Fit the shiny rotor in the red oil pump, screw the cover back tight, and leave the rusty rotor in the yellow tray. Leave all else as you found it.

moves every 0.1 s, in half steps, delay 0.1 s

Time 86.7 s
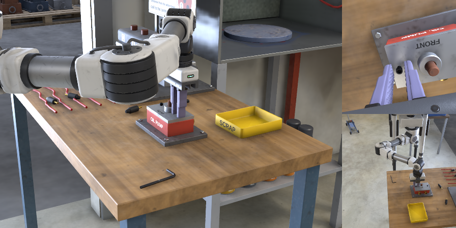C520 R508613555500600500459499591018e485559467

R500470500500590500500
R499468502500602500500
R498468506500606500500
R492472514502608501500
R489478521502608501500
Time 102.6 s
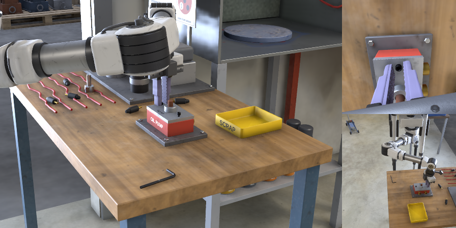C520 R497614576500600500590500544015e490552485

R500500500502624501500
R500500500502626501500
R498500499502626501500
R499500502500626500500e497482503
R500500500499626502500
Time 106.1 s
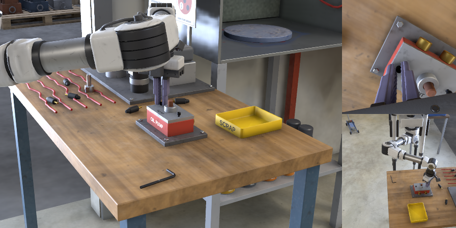C520 R496614576500600500600500499009e490552486

R502498496500374500500
R502498496499374497500
R502498496499376497500
R502498496499376497500e503522499
R503498497498374499500
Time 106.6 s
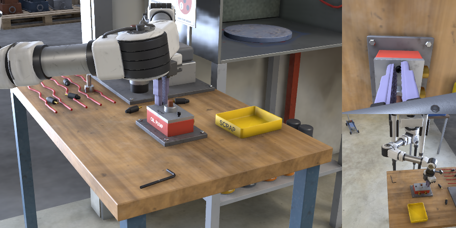C520 R496614576500600501556500583009e490557485

R503498497498374499500
R503498497498374499500
R503498497499374497500
R503498497499374497500
R503498497499376497500
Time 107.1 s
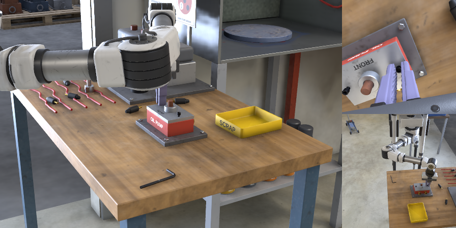C520 R496614576500600500450499586009e491560485

R503498497499376497500
R503498499499382497500
R503498499498424499500
R503498499498470499500
hold
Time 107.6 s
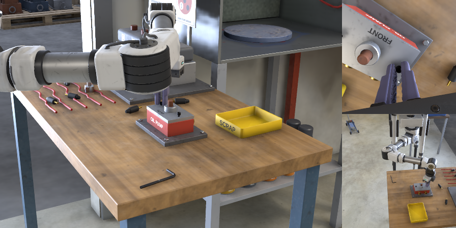C520 R496614576499600500403499526009e491562486

hold
R503498499501502498510
R503498499501506498506
R503498499500514500500
R503498499500526500500
R503498499500550500500
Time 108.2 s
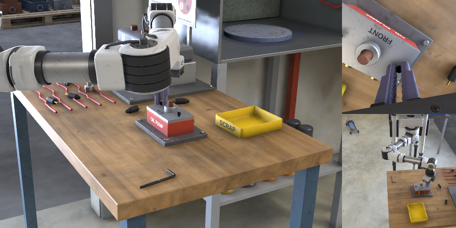C520 R496614576499600500405499531011e491562485

R500500500500576500500
R500500500500602500500e500498500
R500500500500616500500
R500500500500624500500
R500502500500626500500
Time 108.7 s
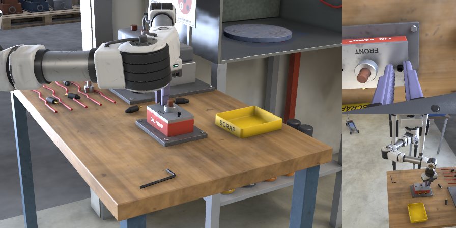C520 R497614576500600500456500590015e491560485

R500500500502626501500
R500500500502626501500
R498500499502626501500
R500500500500626500500
R500500500502626501500
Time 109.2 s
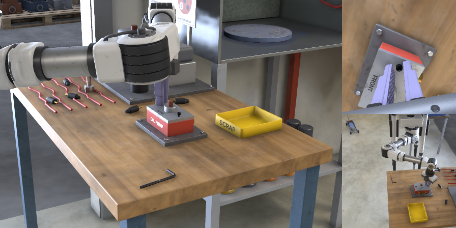C520 R497614576500600500561500579015e490556485

R500500500502626501500
R500500500502626501500
R499500502500624500500
R500500500499624502500e498488504
R500500500501626503500
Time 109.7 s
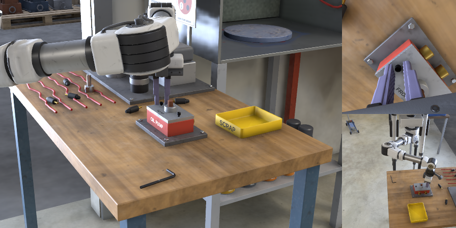C520 R497614576500600500596500470015e490552486

R500500500502626501500
R500500500500626500500
R500500500500626500500
R500500500500626500500
R500500500500626500500e496480500
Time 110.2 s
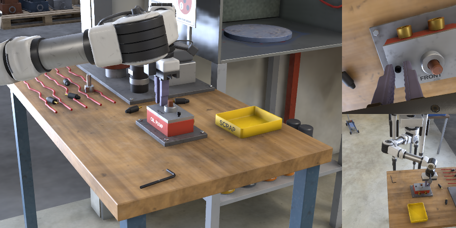C520 R497614576500600500526500404015e488546486

R500500500500626500500
R500502500502626501500
R500500500502624501500
R498500499500624500500
R499500502499618502500
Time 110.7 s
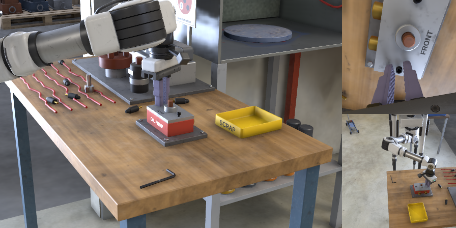C520 R497614576500600500426500433015e487540487

R499500502500578500500
R500500500
R500500500500504500500
hold
R500500500500500500485
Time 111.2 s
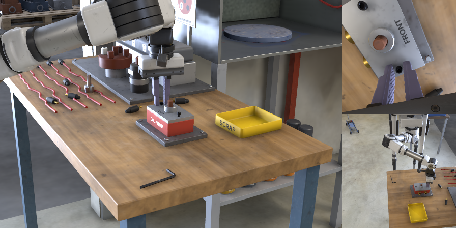C520 R497614576500600500404500473015e486537488

R500500500500498500500
R500500500500494500500
R500500500500486500500
R500500500500476500500
R500500500500452500500e506520496
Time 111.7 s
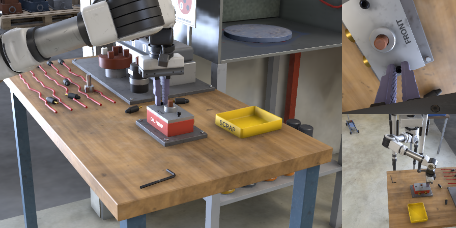C520 R497614576500600500406500466009e486538487

R500500500500426500500
R500500500500400500500
R500500500500384500500
R500500500500376500500
R501498498500374500500
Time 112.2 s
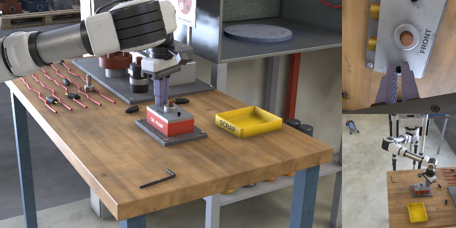C520 R497614576500600500468500405008e488544486

R501498498500374500500
R501498498498374499500
R501498498499374497500
R501498498501374498500
R501498498500376500500
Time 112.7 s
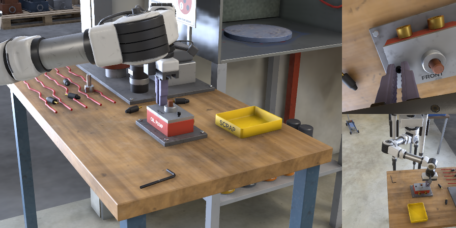C520 R497614576500600500562500422008e489550485

R501498498498376499500
R501498498498374499500e504524500
R502498496498374499500
R502498496500374500500
R502498496501374498500
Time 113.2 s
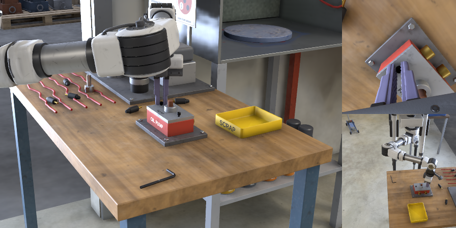C520 R496614576499600500595501532008e490555485

R502498496499374497500
R502498496499374497500
R502498496498374499500
R503498497498376499500
R503498497499376497500
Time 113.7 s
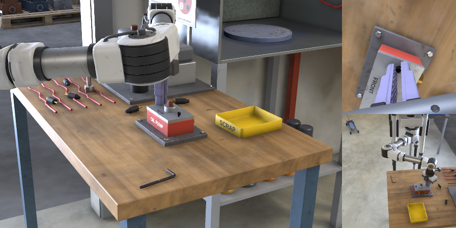C520 R496614576499600501524500597008e491558485

R503498497499374497500
R503498497499374497500
R503498497499374497500e501512503
R503498499499376497500
R503498499499384497500
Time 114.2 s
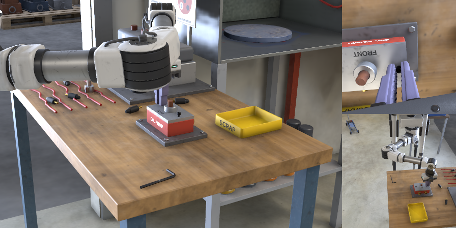C520 R496614576499600501424499565008e491562485

R503498499498424499500
R503498499498468499500
hold
hold
R503498499501502498510
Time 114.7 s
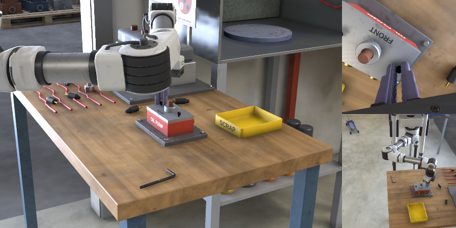C520 R496614576499600500403499525008e491562486

R503498499501506498506
R503498499501514498500
R503498499498526499500
R500500500500550500500
R500500500500576500500
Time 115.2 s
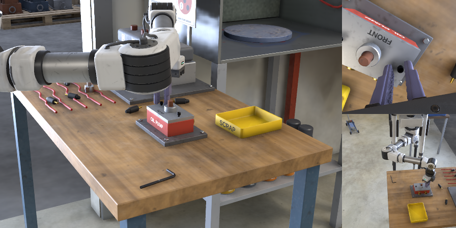C520 R497614576500600500413500550014e491561485

R500500500500602500500
R500500500500616500500e500496500
R498502499502624501500
R498500499502626501500
R500500500499626502500
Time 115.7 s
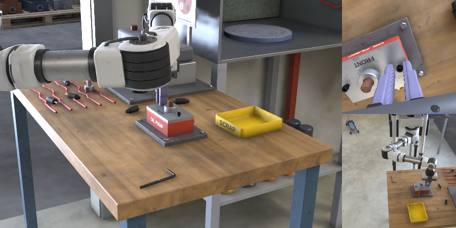C520 R497614576500600500488500599014e491560485

R500500500499626502500
R500500500502626501500
R500500500502626501500
R500500500500626500500
R500500500500626500500
